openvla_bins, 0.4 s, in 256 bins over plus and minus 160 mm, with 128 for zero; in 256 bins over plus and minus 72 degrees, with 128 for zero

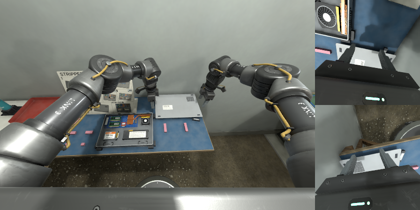R 319 -26 782, -5 64 77, 4 77 -64, 68. L -33 -17 768, 5 65 76, -4 -76 65, 69. Base. Head 0 50. Camera 644, 0 -64 -77

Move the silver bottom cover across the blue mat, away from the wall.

128 128 128 128 128 128 158 128 129 131 128 128 128 161 128 128 128 128 128
